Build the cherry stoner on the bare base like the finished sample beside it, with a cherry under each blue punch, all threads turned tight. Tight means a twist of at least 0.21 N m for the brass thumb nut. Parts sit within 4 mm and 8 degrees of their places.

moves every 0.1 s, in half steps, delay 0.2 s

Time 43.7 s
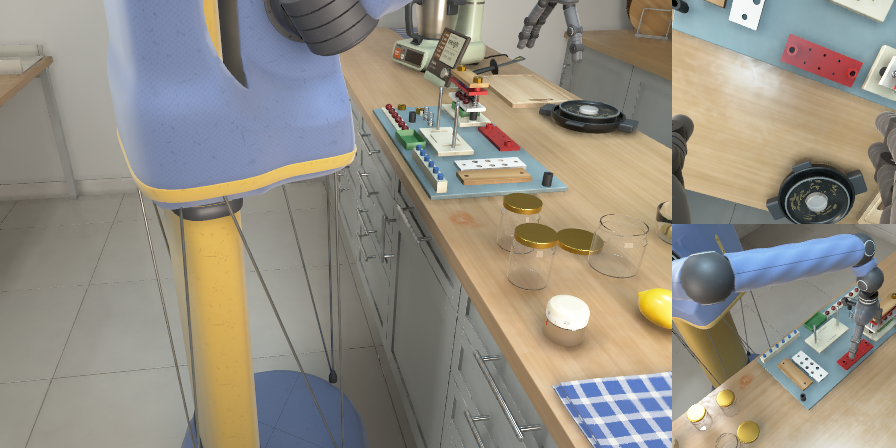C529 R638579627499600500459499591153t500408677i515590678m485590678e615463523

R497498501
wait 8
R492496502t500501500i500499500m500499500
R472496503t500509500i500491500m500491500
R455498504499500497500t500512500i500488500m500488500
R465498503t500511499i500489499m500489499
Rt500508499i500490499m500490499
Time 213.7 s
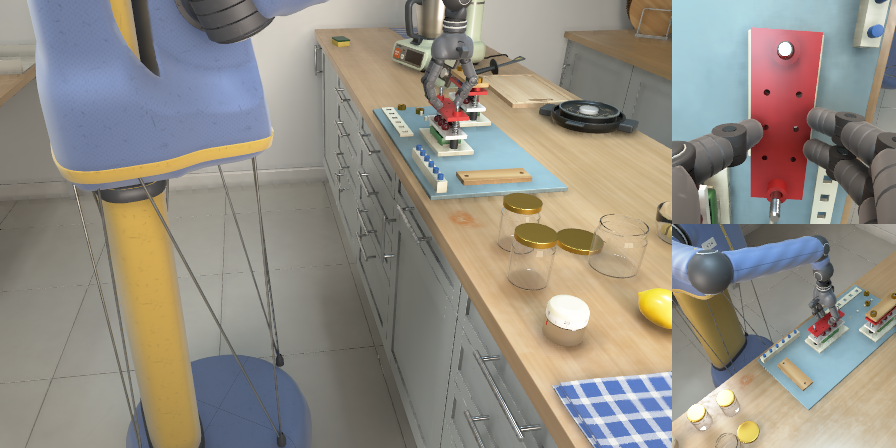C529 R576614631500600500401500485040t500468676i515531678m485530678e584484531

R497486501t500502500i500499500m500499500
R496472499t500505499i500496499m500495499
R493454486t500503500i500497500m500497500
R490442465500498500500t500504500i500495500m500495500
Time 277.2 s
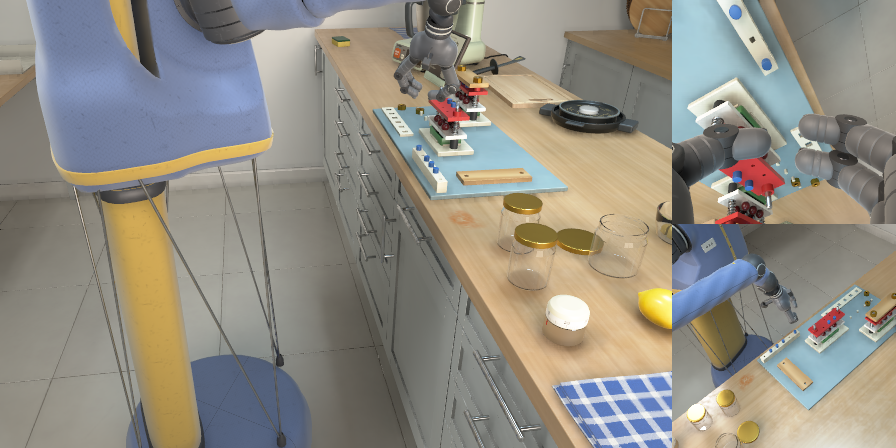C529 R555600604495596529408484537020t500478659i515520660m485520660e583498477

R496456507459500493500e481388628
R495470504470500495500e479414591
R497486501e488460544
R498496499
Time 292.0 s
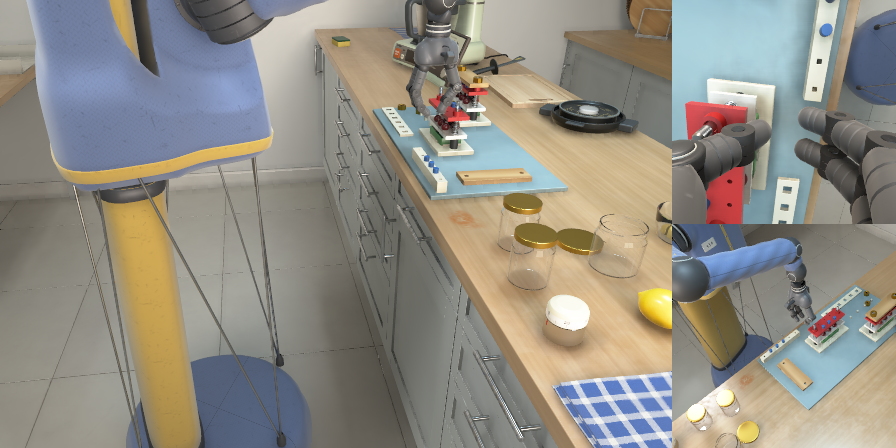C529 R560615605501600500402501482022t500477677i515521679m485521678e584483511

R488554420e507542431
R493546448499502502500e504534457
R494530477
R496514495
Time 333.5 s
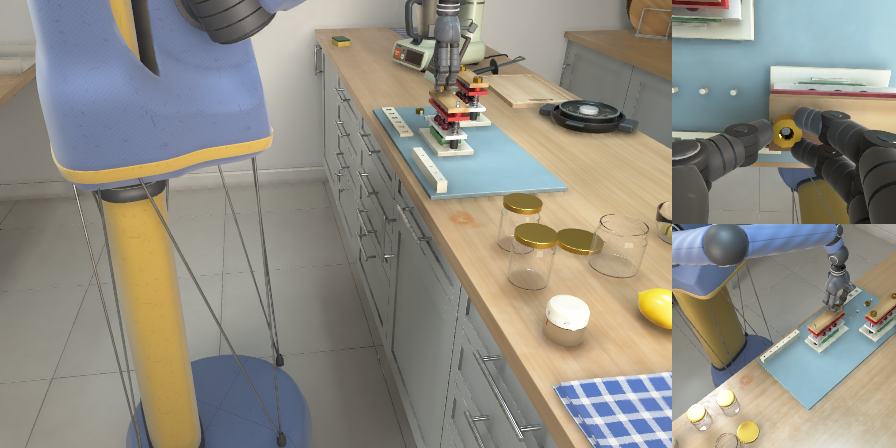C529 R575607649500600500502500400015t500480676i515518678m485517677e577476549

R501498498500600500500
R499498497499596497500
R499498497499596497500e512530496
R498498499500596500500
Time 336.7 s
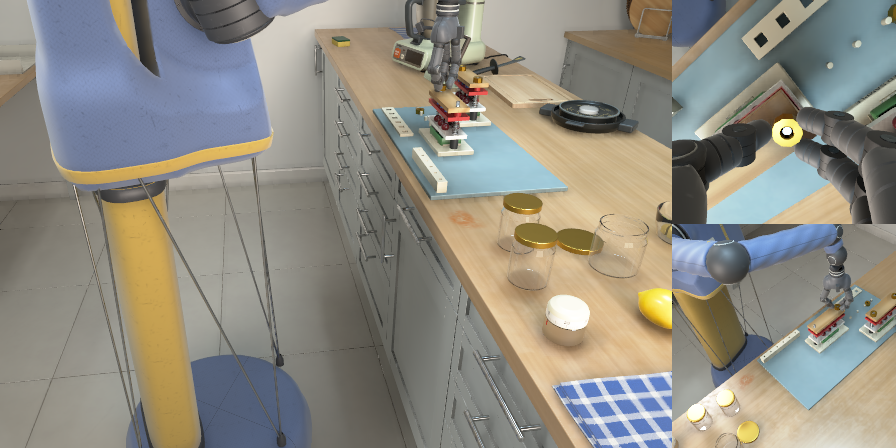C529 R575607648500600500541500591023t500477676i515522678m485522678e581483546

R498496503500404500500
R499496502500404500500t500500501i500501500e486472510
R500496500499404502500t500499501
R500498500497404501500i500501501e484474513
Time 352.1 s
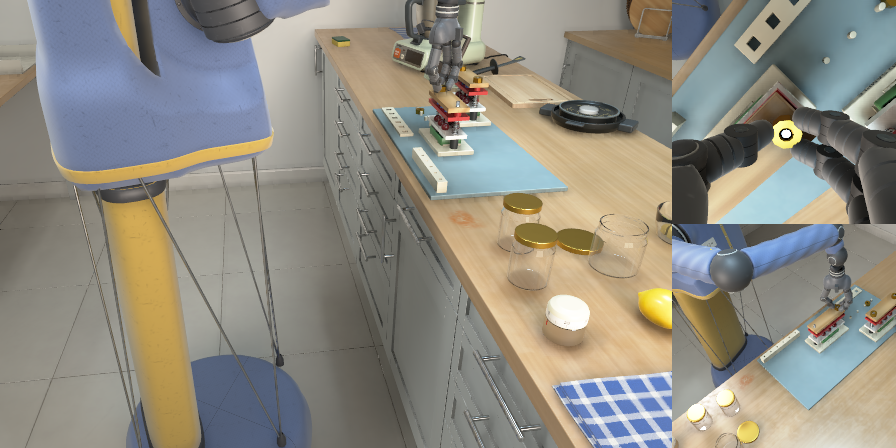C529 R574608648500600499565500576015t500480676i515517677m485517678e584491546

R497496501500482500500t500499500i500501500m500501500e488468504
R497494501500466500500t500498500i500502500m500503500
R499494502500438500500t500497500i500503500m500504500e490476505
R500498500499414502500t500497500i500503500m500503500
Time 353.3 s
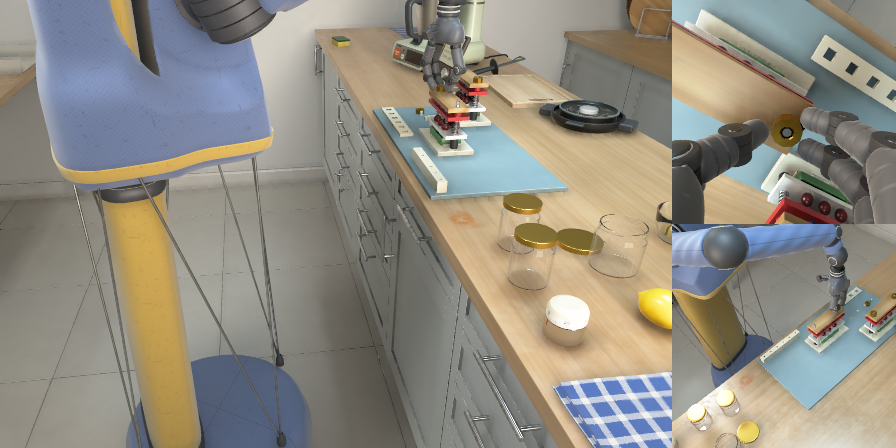C529 R575608648500600500428500570027t500474677i515524678m485524678e577475549

R497498501500402500500i500501500
R497496501500402500500e480470513
R497498501500402500500
R499496502500402500500e476470518
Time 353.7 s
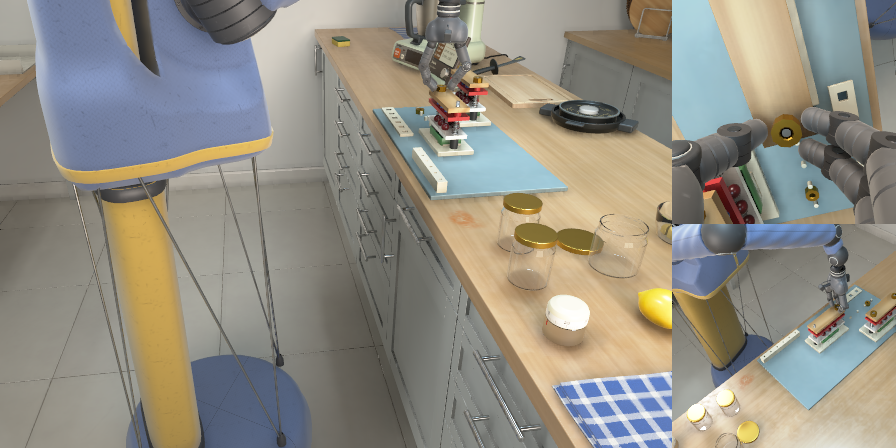C529 R575607648500600500400500502028t500474677i515524678m485524678e572467552

R497498501497404501500
R496496502498402499500
R496498502500400500500e475472520
R497496501499400502500
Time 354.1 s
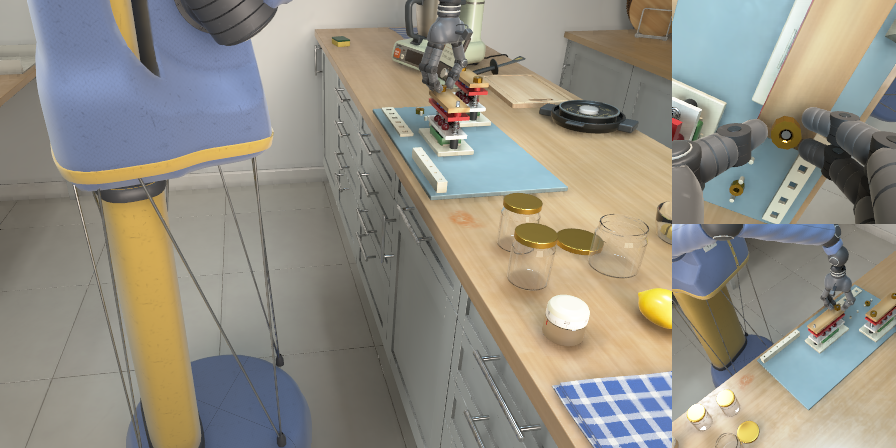C529 R575607649500600499425500433028t500474677i515525678m485524678e566460556

R496496502499398502500
R496496502500398500500e469472525
R494498501500398500500
R494496501500398500500e465472527
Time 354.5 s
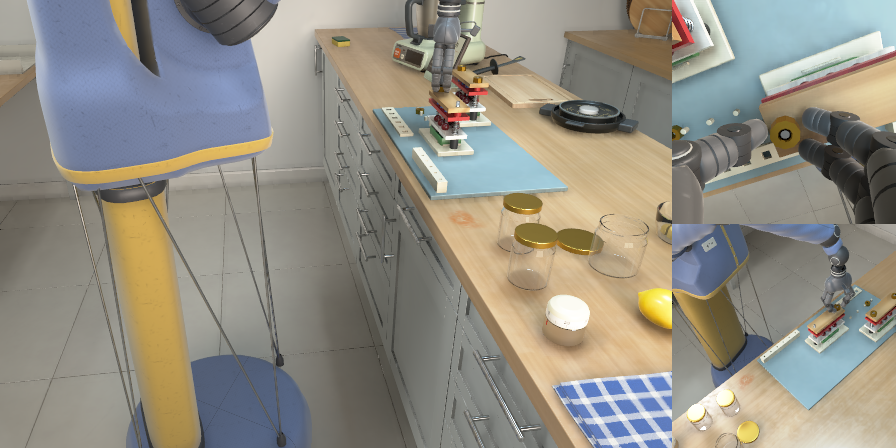C529 R575607649500600499484499401028t500474677i515525678m485524678e561454560

R494498501500398500500
R496498499500398500500
R496498499500398500500e464478534
R497496501500400500500
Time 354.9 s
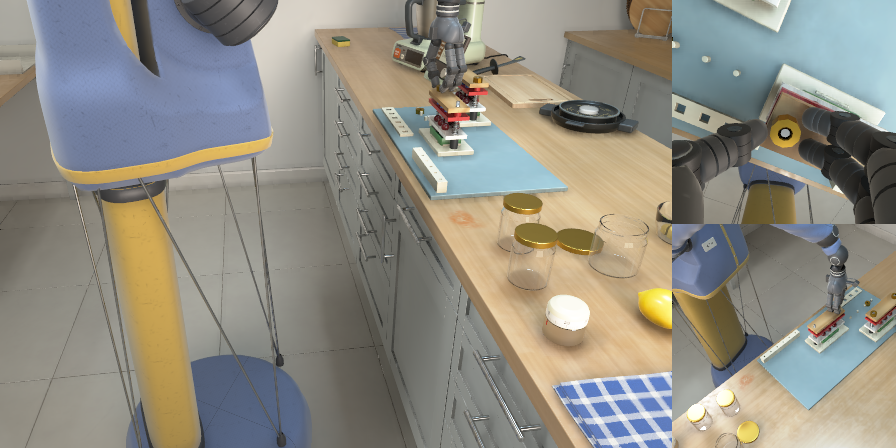C529 R574607649500600500566500425028t500474677i515525678m485524678e551446567

R496496499498404499500e479492522
R496498499497412501500e496504509
R498500499499428502500e505508503
R500500500500450500500e506508502
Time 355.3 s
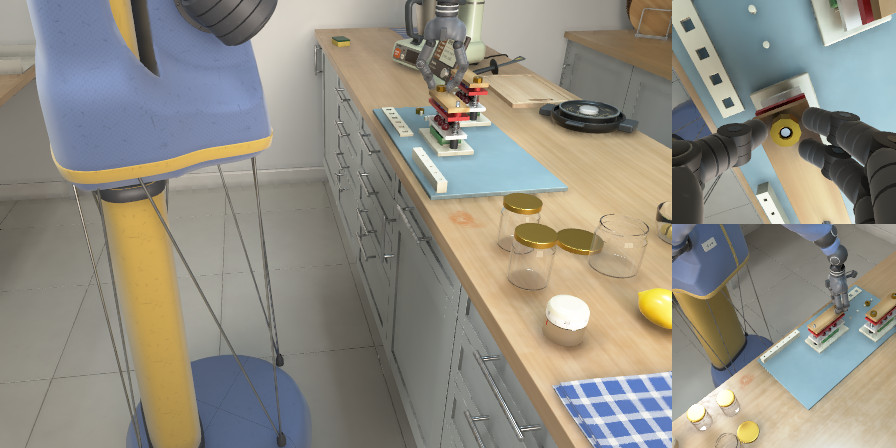C529 R574607649500600499599499488028t500474677i515525678m485524678e545442572

R497500501500476500500
R494498501500494500500
hold
hold
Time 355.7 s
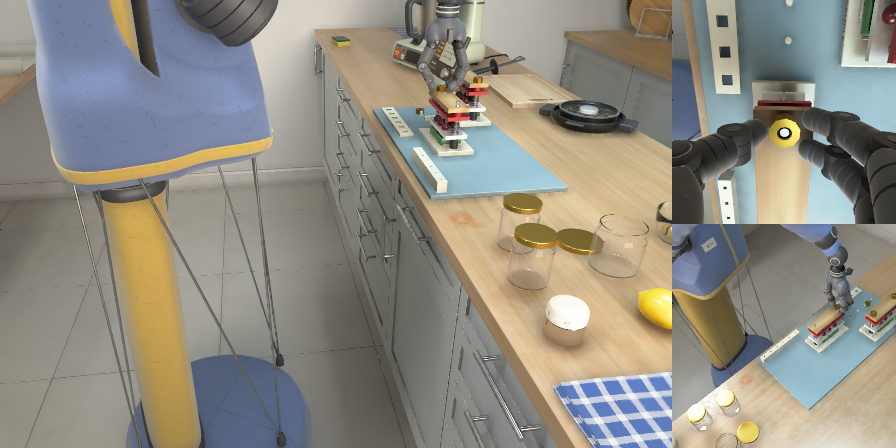C529 R574608649500600500599500511028t500474677i515525678m485524678e545442571

Rt500507500i500494500m500494500e513510499
R496498502t500503500i500499500m500499500e520514492
R496498502t500507498i500495499m500495499e524518489
R496498502500506500500t500514494i500489496m500489496e525520488
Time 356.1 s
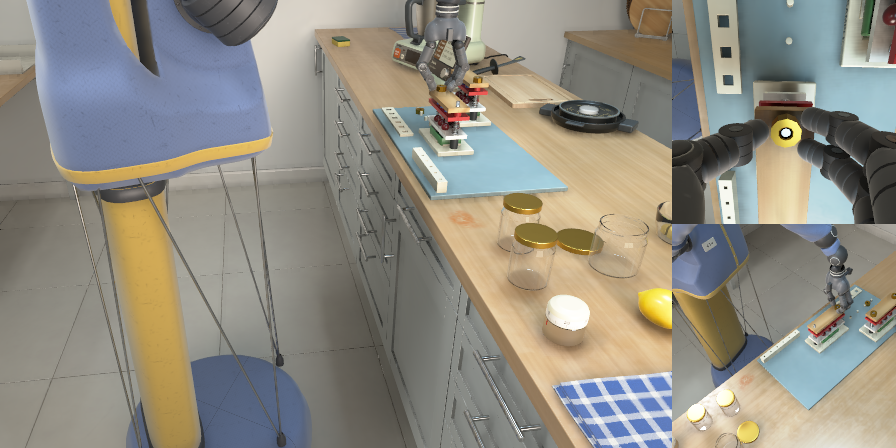C529 R574607649500600500599500511023t500477677i515522678m485522678e546443571

R496496502500522500500t500522490i500482493m500482493e543532475
R498496503500540500500t500522490m500483494e566552457
R498496503501568498500t500522490i500485495e569560457
R499496502501592498500m500484494
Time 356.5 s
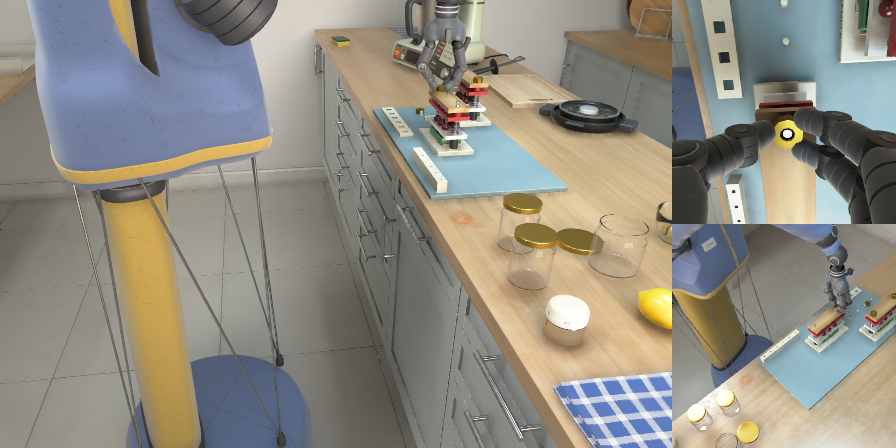C529 R574608649500600500600500494014t500481675i515517676m485518677e556450564

R499496502500602500500i500486495
R499496502500602500500
R499496502501602498500
R500496500501602498500e526536486
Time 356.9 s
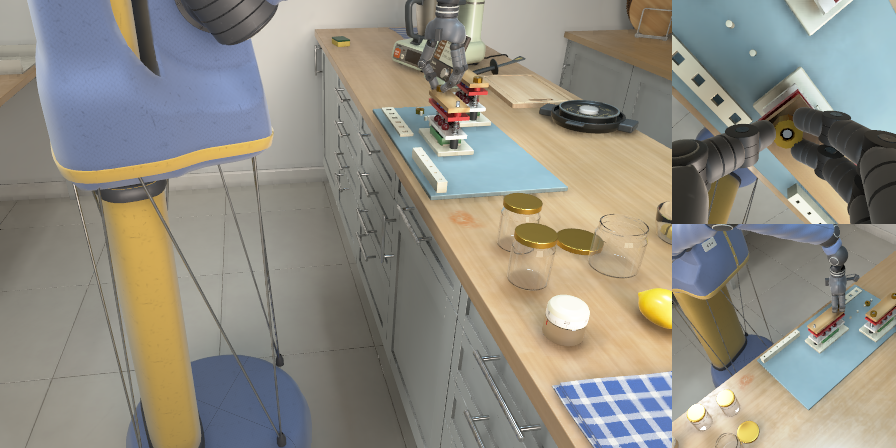C529 R574608649500600500571500429014t500481675i515517676m485517677e565459557

R498496499500598500500
R498496499500598500500
R498496499500598500500
R498496499500598500500e522534488
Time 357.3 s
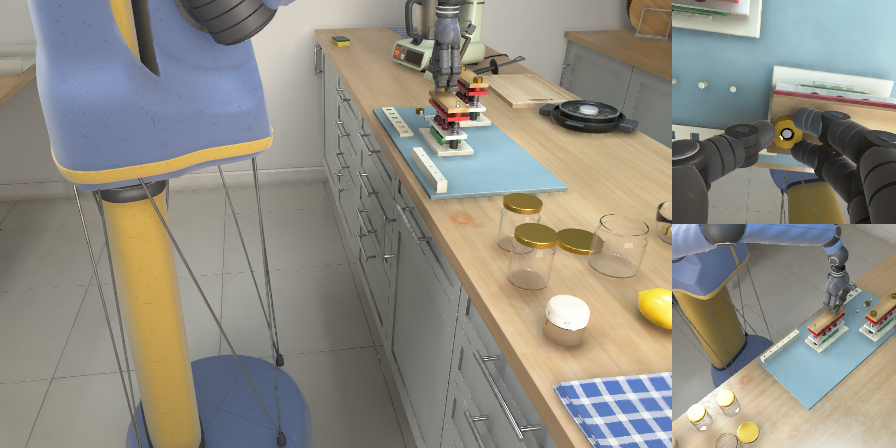C529 R575608649500600500502500400014t500481675i515517676m485517677e571467553

R498496499501596498500
R497496498501598498500
R497494498500598500500e520536492
R497496498500590500500
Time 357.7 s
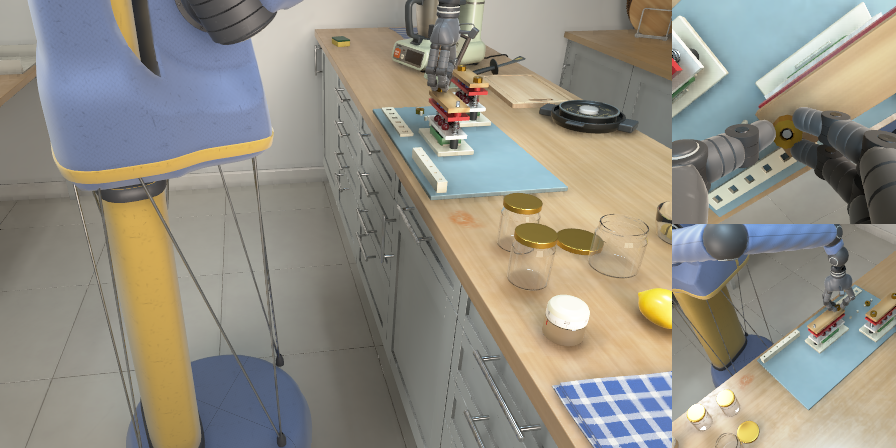C529 R575608649500600500441500419014t500481675i515517676m485517677e575472551

R496496499500572500500
R496494499500558500500
R496494499500554500500e506516502
R494496501498554499500e499502504
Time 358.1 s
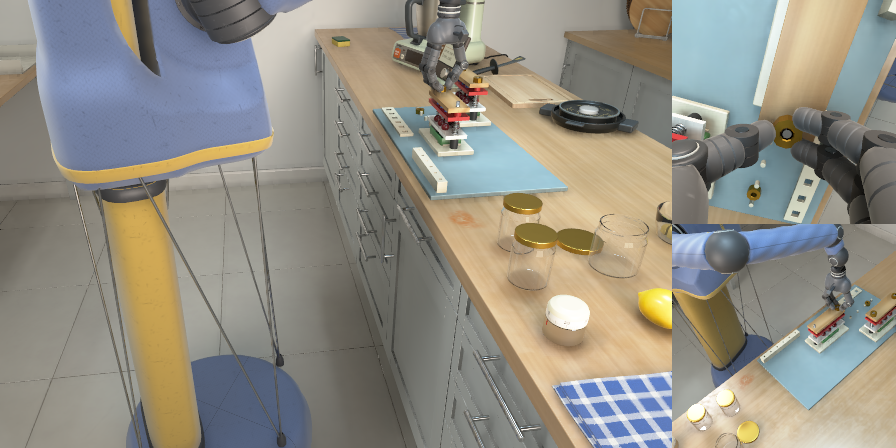C529 R575608649500600500403500474014t500481675i515517676m485517677e579480548

R494496501500554500500e499502504
R494494501501554498500
R494494501501554498500
R494496501500554500500
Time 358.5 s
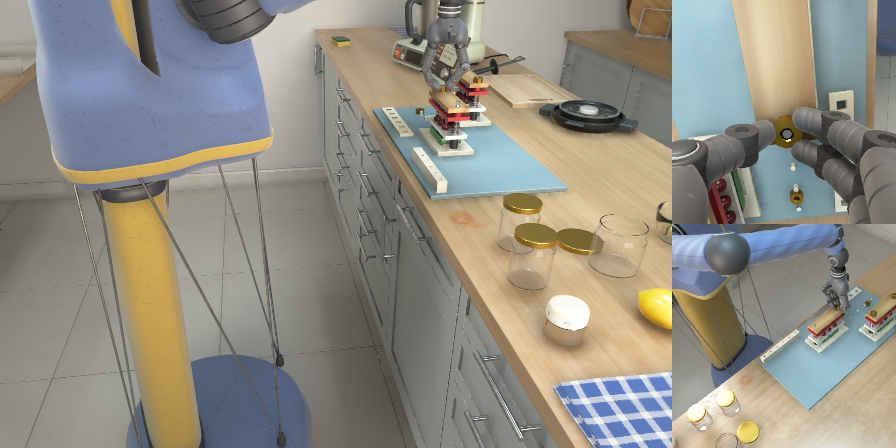C529 R575608648500600500401500516014t500481675i515517676m485517677e580481547

R494494501500554500500e506514499
R493494503500554500500
R493494503500554500500
R493494503500554500500
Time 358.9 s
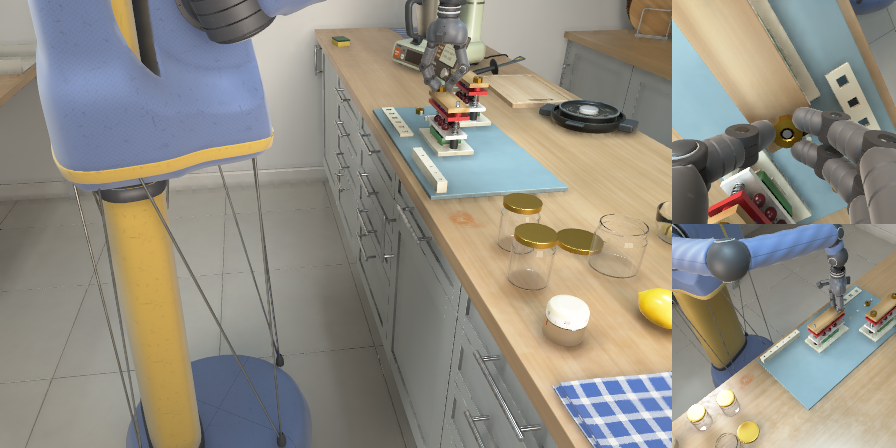C529 R575608648500600500416500554014t500481675i515517676m485517677e581485547

R493496503501554498500e498496503
R493494503501554498500e491478506
R493494503500554500500
R493494503500554500500
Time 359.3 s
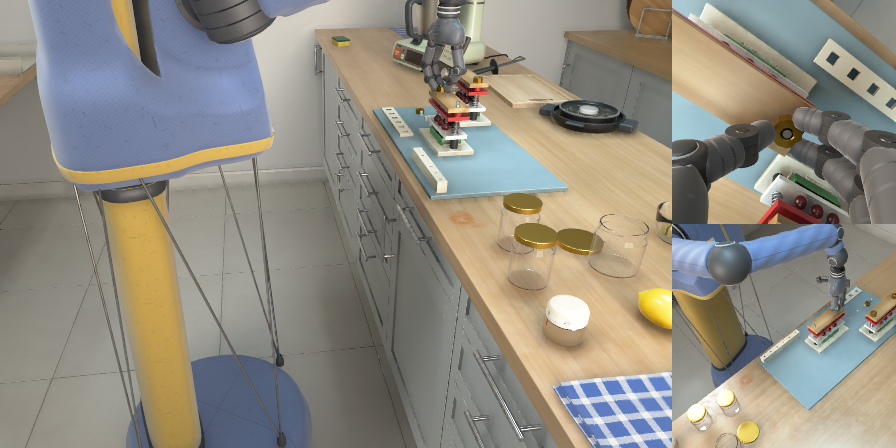C529 R575608648500600500445500584014t500481675i515517676m485517677e581484547

R493494503500554500500e506516499
R493494503500554500500e499500502
R495494504501556498500e492484505
R495494504501554498500
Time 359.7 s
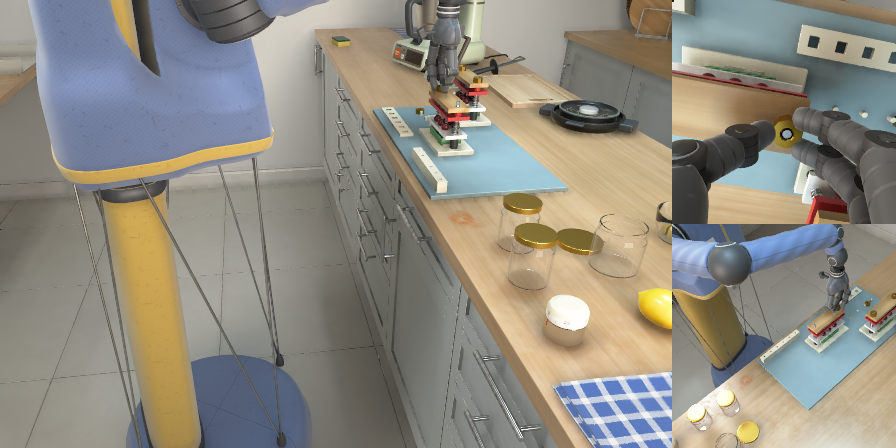C529 R575608648500600499484501599014t500481675i515517676m485517677e582486546

R495494504500554500500e504510501
R495494504502554501500
R495494504501554498500
R495494504501556498500e501504503
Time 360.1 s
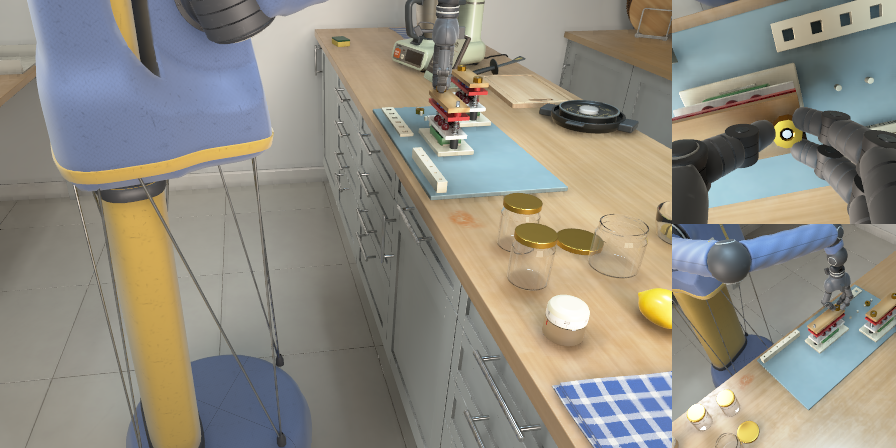C529 R574608648500600500526500597014t500481675i515516676m485517677e582486546

R495494504500560500500e498498503
R495494504500550500500
R497494505500526500500
hold
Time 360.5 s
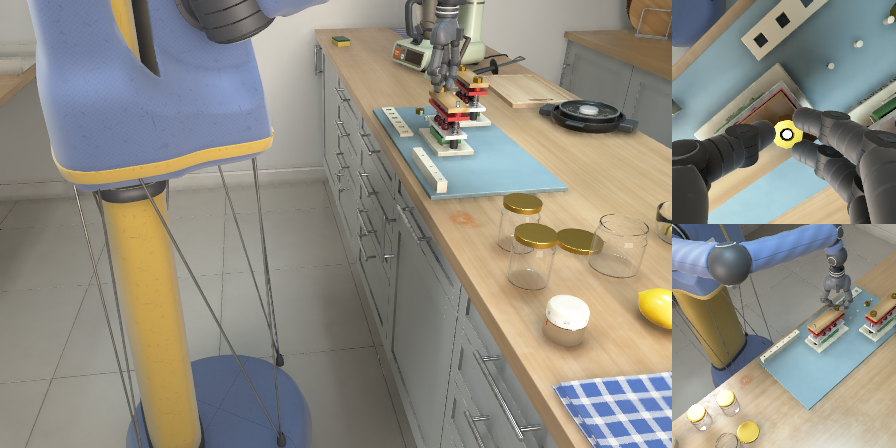C529 R574608648500600499563500578014t500481675i515517676m485517677e582487546

hold
R498494503t500518492i500489496m500488495
R498494503500494500500t500507498i500496499m500495499
R499494502500482500500t500499500i500501500m500501500
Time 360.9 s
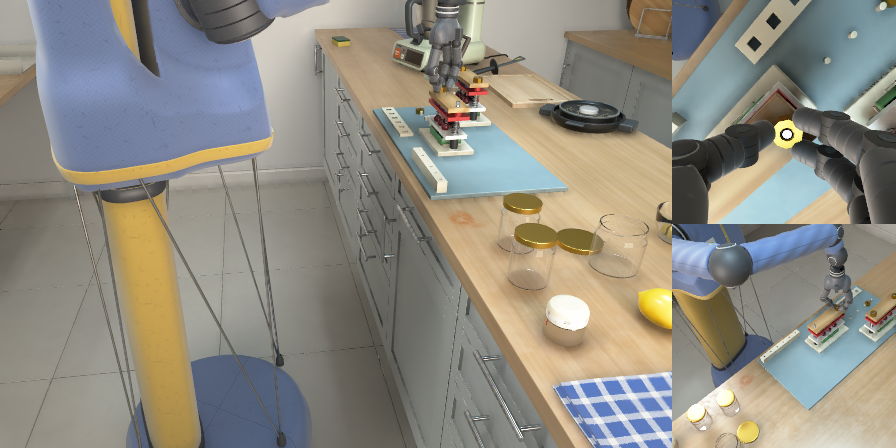C529 R574608648500600499565501576014t500481675i515517676m485517677e582488546

R499492502500466500500t500498500i500502500m500502500
R499494502500438500500t500497500i500503500m500503500e493482503
R499496502500416500500m500503500
R498498499500406500500t500499499e488474507
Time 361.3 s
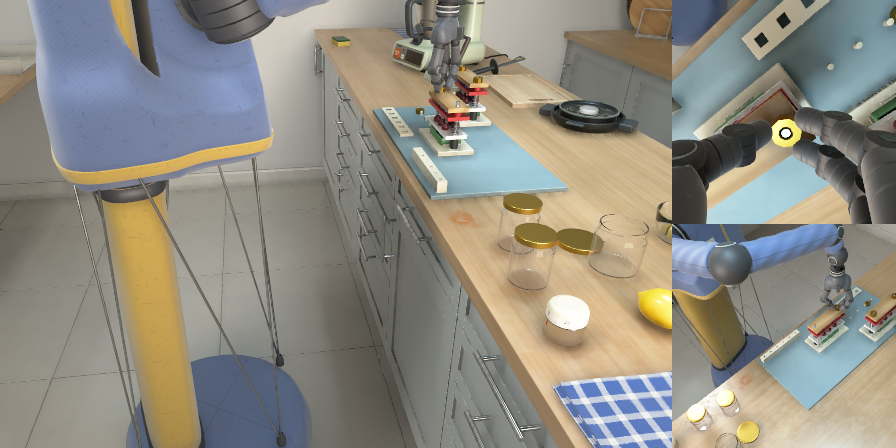C529 R574607648500600499542501591020t500477676i515519677m485519677e582485547

R498498499500402500500
R499496502500402500500e485470509
R499498502498402499500i500502500m500501500
R499496502498402499500t500499501i500503500m500502500e484470513
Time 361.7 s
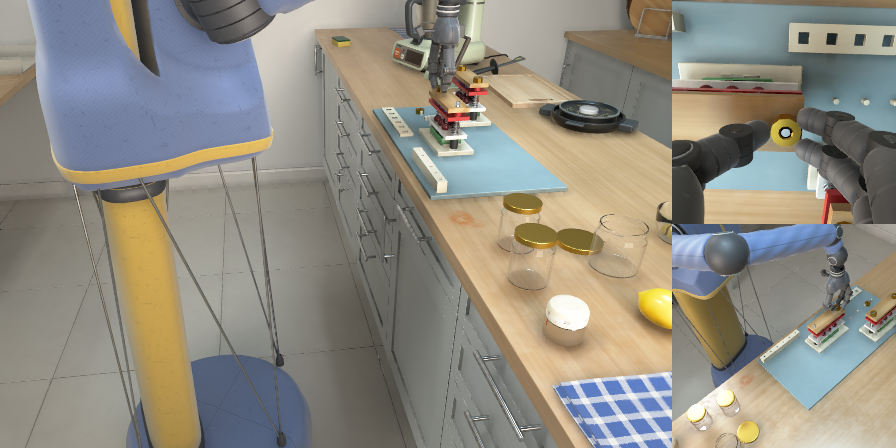C529 R575607648500600500470500595022t500476675i515520677m485522677e578478548

R497498501499402502500t500498501
R499496502499402502500i500502501e482472512
R499498502500400500500m500501501
R499496502500402500500i500501501e478468515
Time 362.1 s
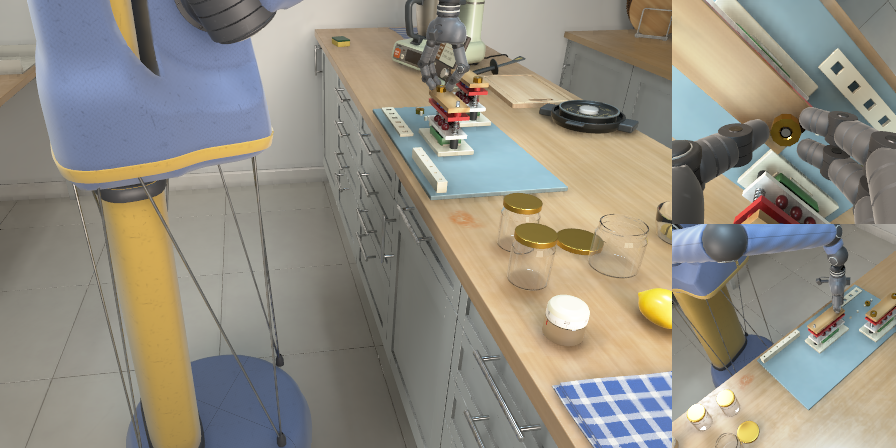C529 R575607648500600500418500557026t500475676i515523677m485523677e576473550

R497498501498402499500
R498496503498402499500
R497498501500406500500
R497498501500422500500e499500502
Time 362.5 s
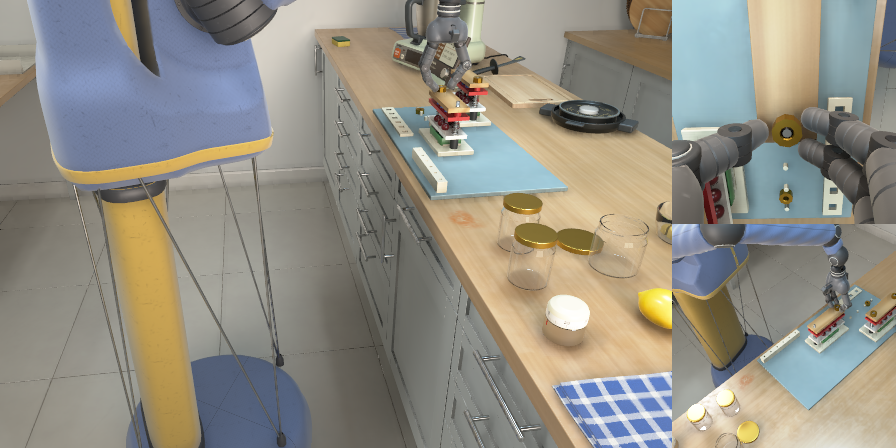C529 R575607649500600499403500477027t500475676i515524678m485524678e569464554

R497500501500444500500m500501500
R499500502500470500500
hold
R494498501
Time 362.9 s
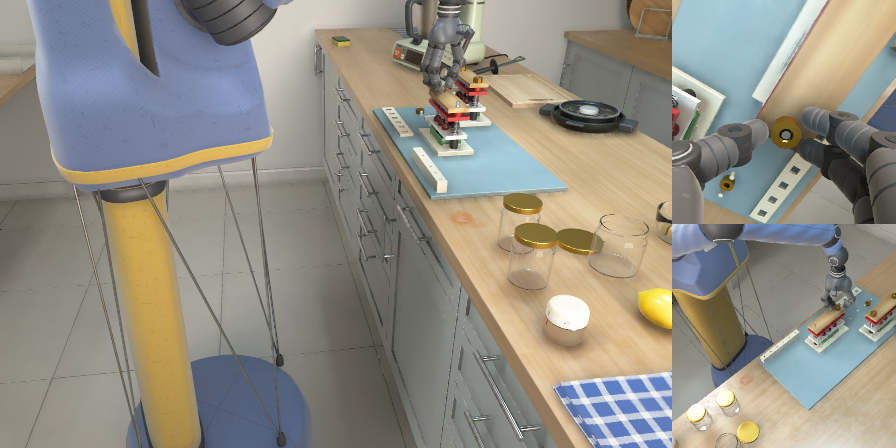C529 R575608649500600500422500437027t500475676i515524678m485525678e568462555

R494498501500500500500
hold
hold
Rt500504501i500495500m500494500
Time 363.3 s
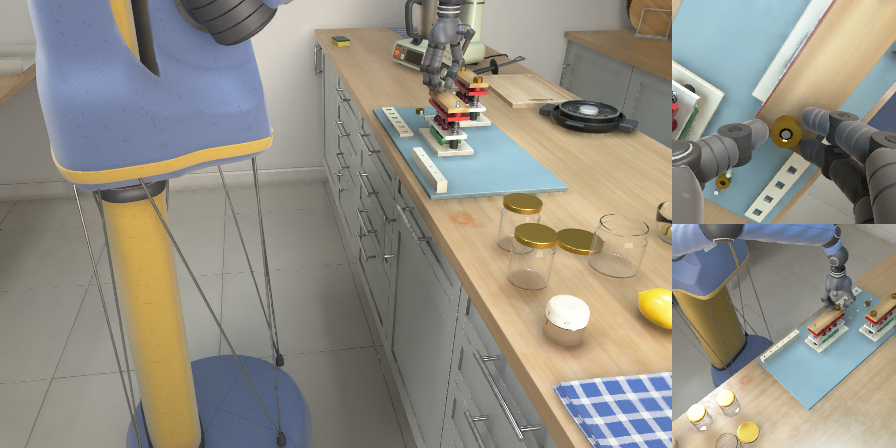C529 R575608649500600500423500437028t500475676i515524678m485525678e568462555

R496496502t500507501i500493500m500492500
Rt500506498i500495498m500494498
R496496502500506500500t500514494i500489496m500489496
R497498501500526500500t500522490i500484494m500483493
R497496501500546500500t500523490i500484494m500483493
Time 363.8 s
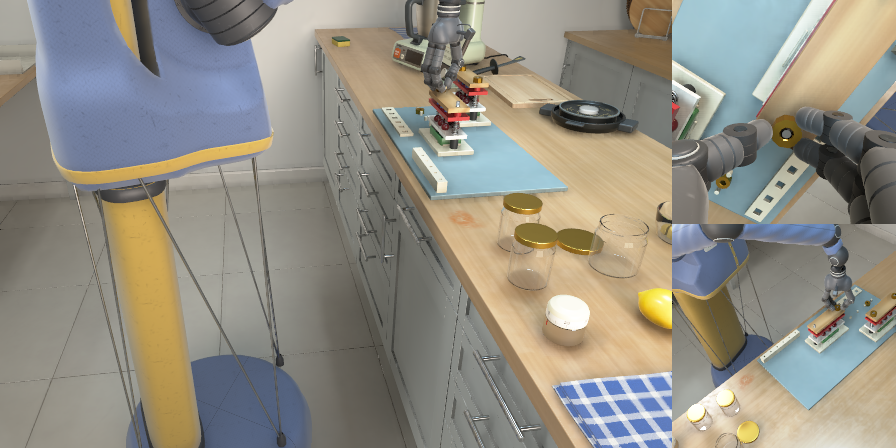C529 R575607649500600500422500437019t500478677i515519677m485520678e568462555

R497496501500554500500t500521491i500486495m500483494
R494496501500554500500t500515494i500491497m500487496
R494496501501554498500t500517492i500489496m500485494
R496496502501554498500t500517493i500490497m500486495
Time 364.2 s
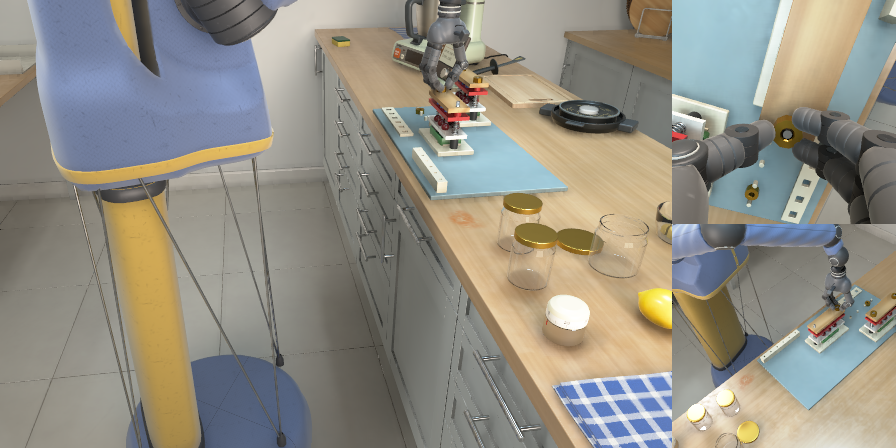C529 R575608649500600500404500472015t500480676i515516677m485519678e572467552

R496496502500554500500t500519492i500488496m500484494e511520498
R496496502500554500500t500515494i500491497m500487495
R496496502500556500500t500518493i500489496m500485495
R496496502500556500500t500520491i500487495m500483493
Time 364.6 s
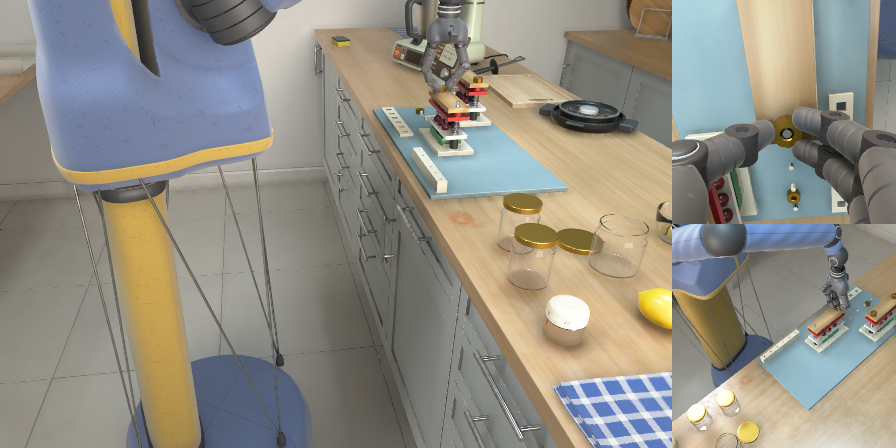C529 R575608648500600500401500513015t500480676i515516677m485518678e574471551

R496496502500554500500t500523489i500485494m500482492
R495496504501554498500e509518497
R495496504501554498500
R495496504500554500500t500522490
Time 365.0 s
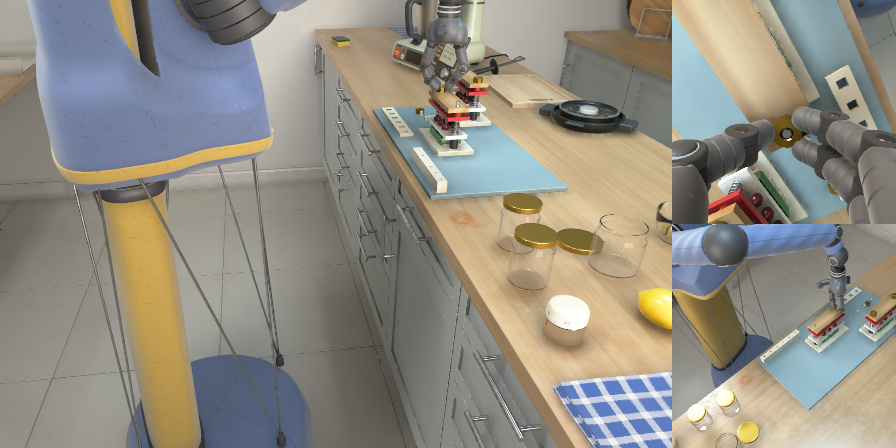C529 R575608648500600499415500552014t500481676i515516677m485518677e577476549

R495496504500554500500
R495496504501554498500e510518495
R496496502503554499500
R495496504503554499500
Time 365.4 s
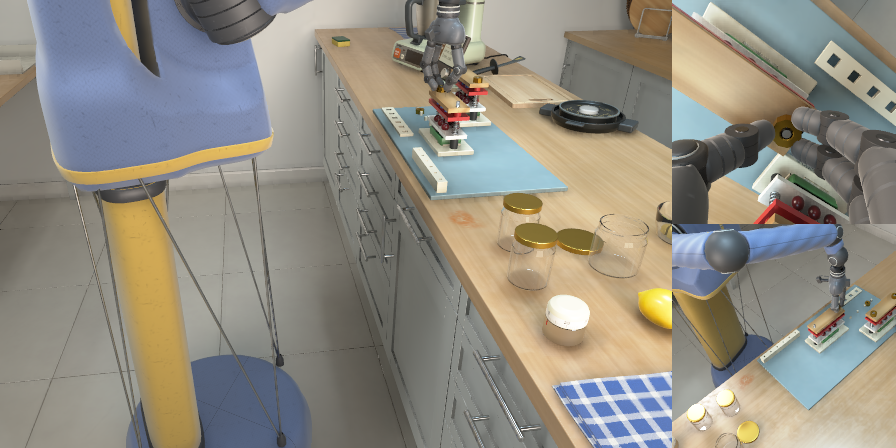C529 R575608648500600499439501579014t500481676i515516677m485518677e579479549

R496496502500554500500e508522498
R497496505500554500500
R497496505501556498500e507518497
R496496502501556498500
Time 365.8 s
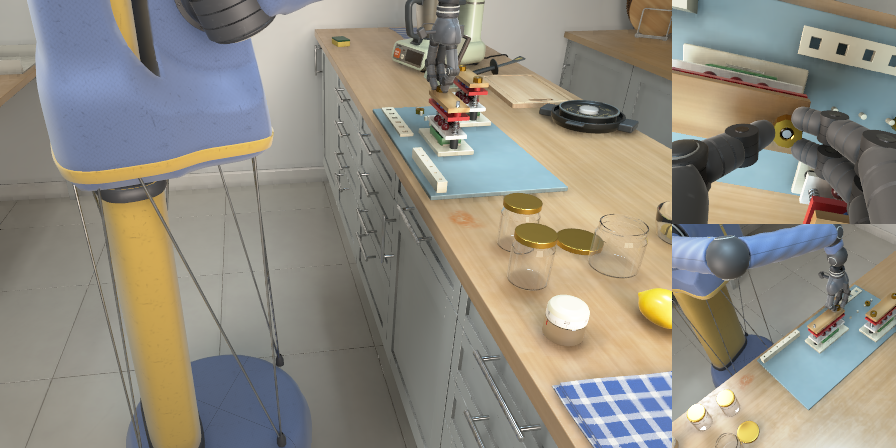C529 R574608648500600499481501598014t500480676i515516677m485517677e581484547

R498496503501554498500
R497496505502554501500e507514497
R498496503502554501500e496488502
R498496503501554498500e492482505
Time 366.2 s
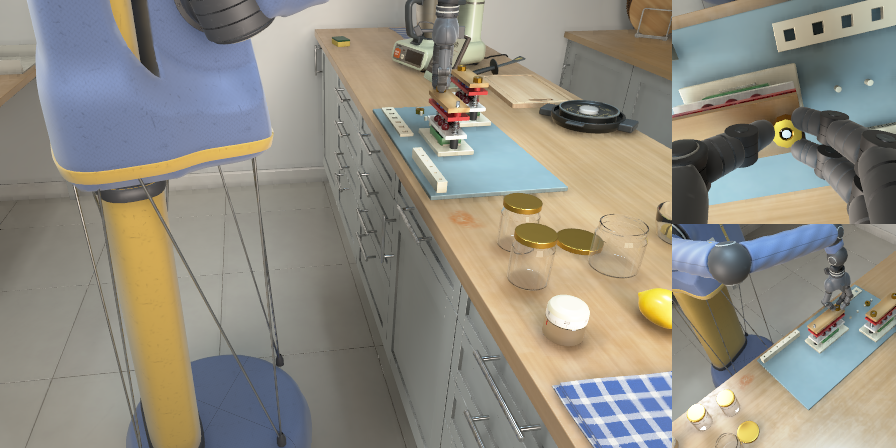C529 R574608648500600499523501597014t500480676i515516677m485518677e582487546

R497496505501554498500
R497496505501556498500
R498496503501554498500e507516497
R496496502501550498500
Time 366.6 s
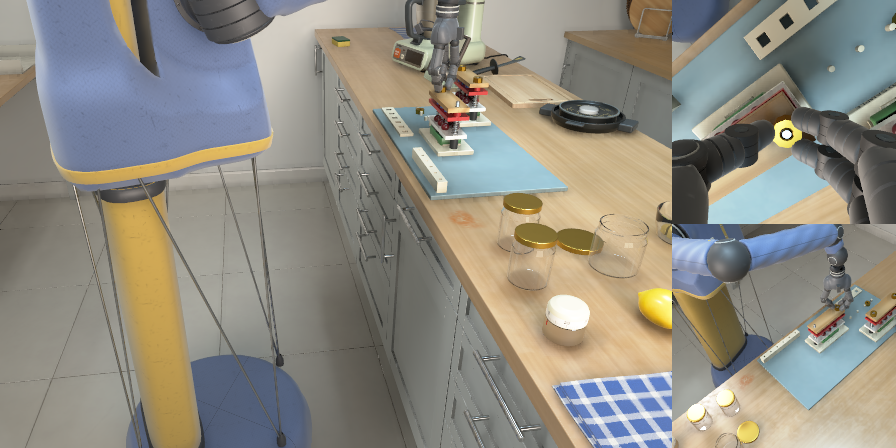C529 R574608648500600499556501583014t500480676i515516677m485518677e581485547

R496496502501530498500
R496496502500510500500
hold
R497498501
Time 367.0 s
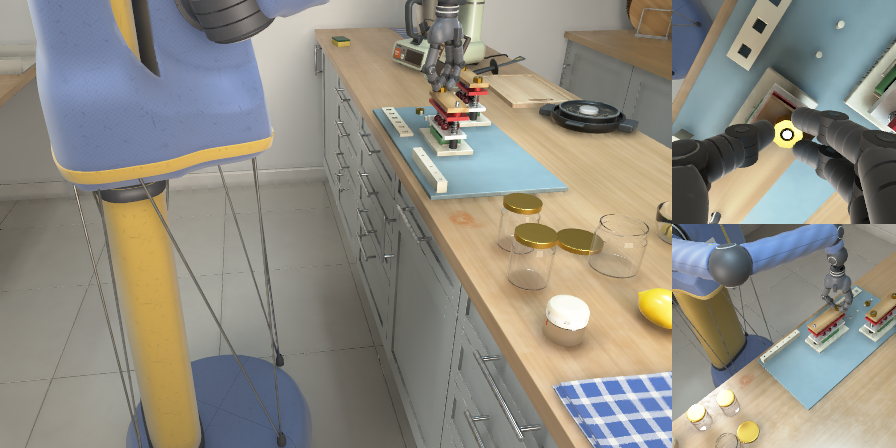C529 R574608649500600500577500564014t500481676i515516677m485519678e583488546

hold
hold
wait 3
R496496502500510500500
R496496502501518498500
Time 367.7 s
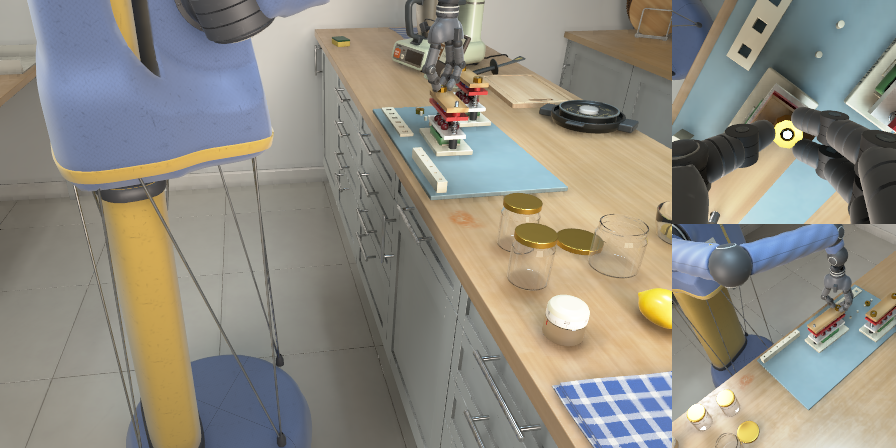C529 R574608649500600500577500564014t500481676i515516677m485519677e583488546

R496498502501520498500
R496498499500520500500
R496496499500514500500i500486495m500480492
R497498501
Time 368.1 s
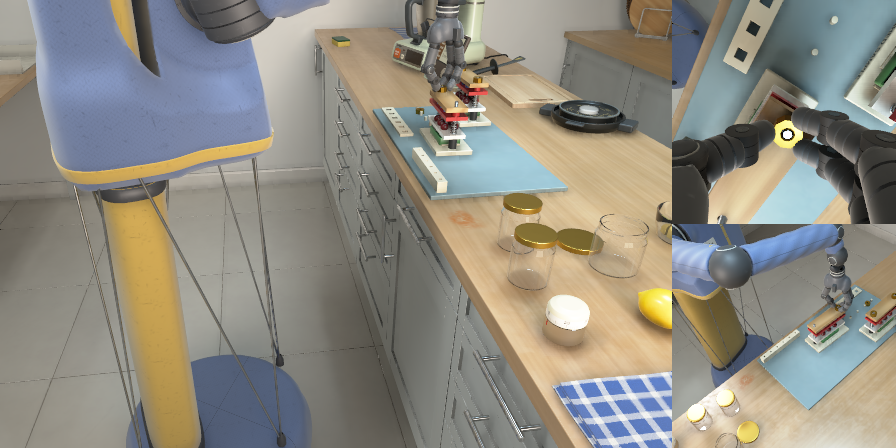C529 R574608649500600500584500555014t500481676i515516677m485520678e583489546

R497498501m500478491
hold
Rt500516494i500490496m500483494
R497498498500500500500t500505498i500497499m500494498
R498496496500496500500t500499500i500501500m500501500
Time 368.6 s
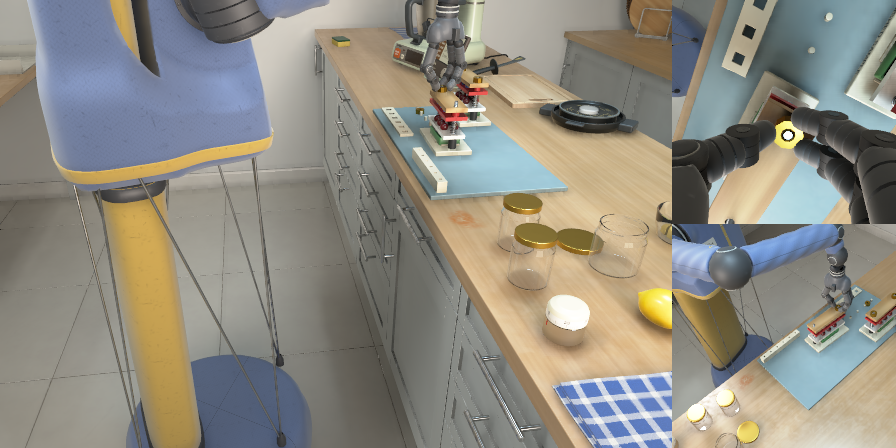C529 R574608649500600500586500551014t500481675i515515677m485520678e583490546

R498496496500484500500t500498500i500502500m500502500
R498496496498466499500t500497500i500503500m500503500e496488502
R499496497498438499500t500497500m500503500
R498496499500414500500e490476505
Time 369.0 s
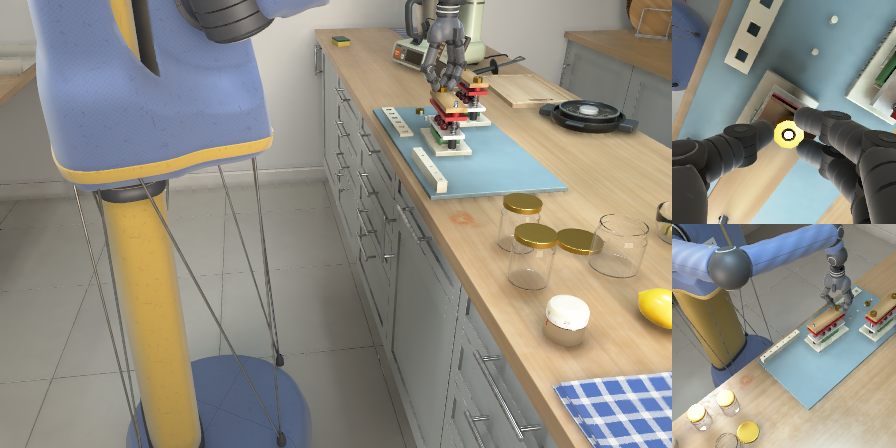C529 R574607648500600500578500563020t500479676i515519678m485523678e583488545

R498496499500404500500i500500499m500500499
R500496500498402499500i500500499m500499500e487472508
R499498502498404499500
R499498502500406500500e487474508
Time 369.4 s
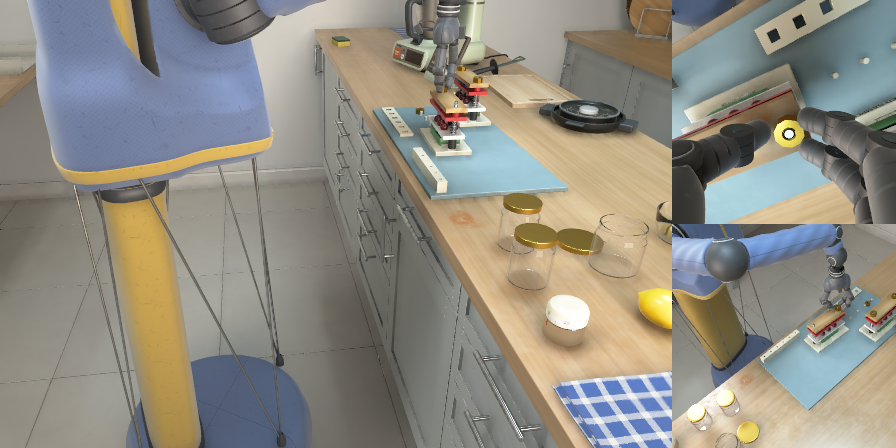C529 R575607648500600500520500598023t500477676i515521677m485524678e580482546

R497500501500422500500t500499500i500503500
R497498501500442500500t500498501i500503501
R497500501500468500500i500503501m500501500
R499498502500490500500t500498501i500502501
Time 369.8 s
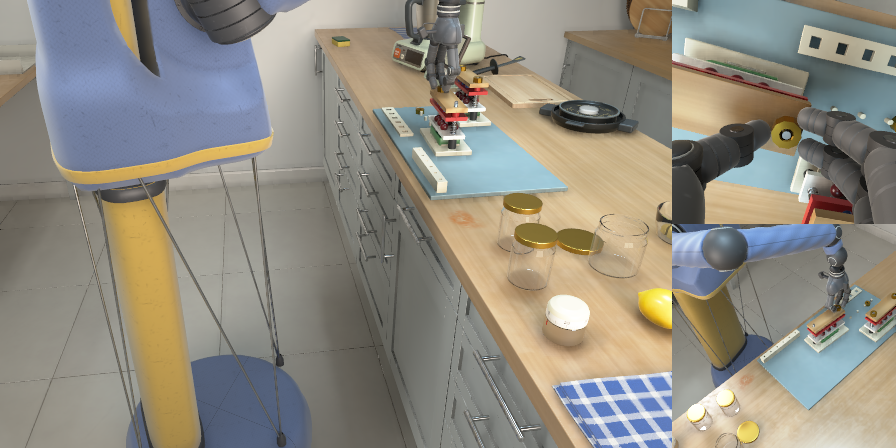C529 R575608648500600500461500592025t500476676i515522677m485524678e578477548

hold
hold
hold
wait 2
R494496501
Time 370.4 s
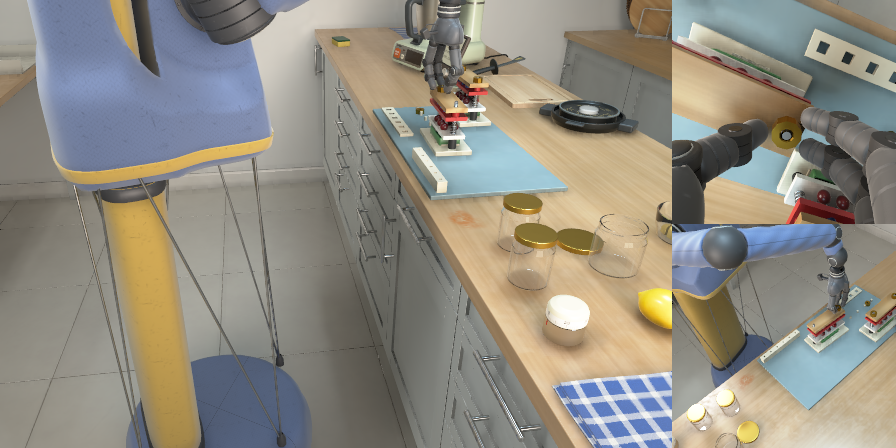C529 R575608648500600500457500590028t500475677i515524678m485525678e578477548

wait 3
R499498502t500509500i500492500m500491500
Rt500503499i500498500m500497499
Rt500511496i500492497m500491497
R496498502500506500500t500518492i500488495m500486494
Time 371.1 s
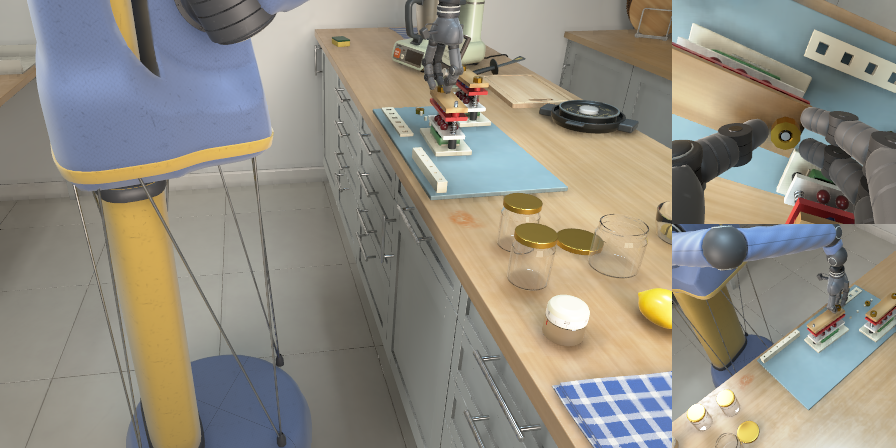C529 R575607648500600500457500590025t500476677i515523678m485524678e578477548

R496498502500526500500t500523489i500483493m500481492e503508502
R496498502500546500500t500522490i500487495
R496498502501554498500i500489496m500480492
R498500503501556498500t500519492i500495499m500479492
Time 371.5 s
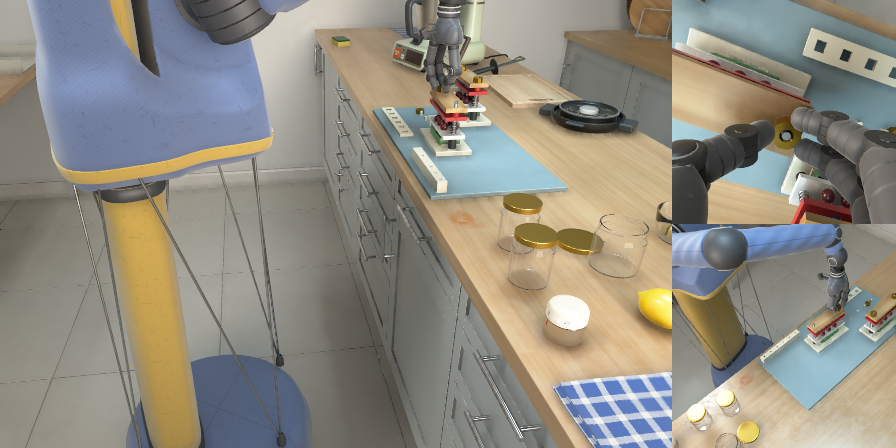C529 R575608648500600500465500594014t500481675i515514675m485521677e578477548

R499504502500556500500t500511496i500496498m500485495e510524499
R499506502500554500500i500496498
R499506502500540500500t500512495i500495498m500484495
R497498501500480500500
